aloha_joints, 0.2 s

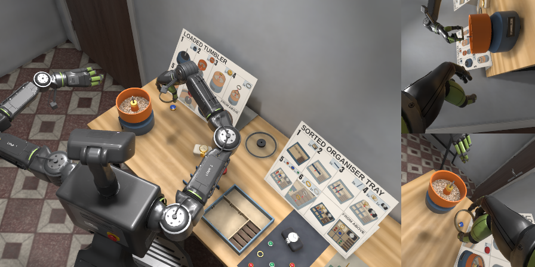R joints 97 8 -78 65 101 -69 -17, 538 93 196, 0 -1 -100, 27 96 -1, 43, tips 15 8 124, 15 87 125, 6 44 67, -10 42 59, -22 41 53. L joints 93 94 -94 100 151 -35 -125, 502 423 177, 85 -1 -53, -13 97 -22, 37, tips 15 -21 125, 24 -73 126, 6 -73 125, -10 -40 66, -21 -39 59. Torso joints 318. Base. Camera -410 -533 1522, 51 26 -82, 44 -90 -1
[1.628, 1.648, -1.641, 1.752, 2.630, -0.614, -2.180, 0.39, 0.015, -0.021, 0.125, 0.024, -0.073, 0.126, 0.006, -0.073, 0.125, -0.010, -0.040, 0.066, -0.021, -0.039, 0.059, 1.694, 0.132, -1.365, 1.126, 1.767, -1.207, -0.296, 0.45, 0.015, 0.008, 0.124, 0.015, 0.087, 0.125, 0.006, 0.044, 0.067, -0.010, 0.042, 0.059, -0.022, 0.041, 0.053, 0.318, 0.000, 0.000, 0.000]

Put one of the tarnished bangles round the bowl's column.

[1.629, 1.648, -1.641, 1.752, 2.629, -0.614, -2.179, 0.39, 0.016, -0.021, 0.125, 0.024, -0.072, 0.126, 0.006, -0.073, 0.125, -0.010, -0.040, 0.065, -0.021, -0.039, 0.059, 1.746, 0.045, -1.375, 1.139, 1.714, -1.184, -0.117, 0.29, 0.016, 0.014, 0.124, 0.015, 0.082, 0.125, 0.006, 0.044, 0.067, -0.010, 0.041, 0.059, -0.021, 0.041, 0.053, 0.318, 0.000, 0.000, 0.000]
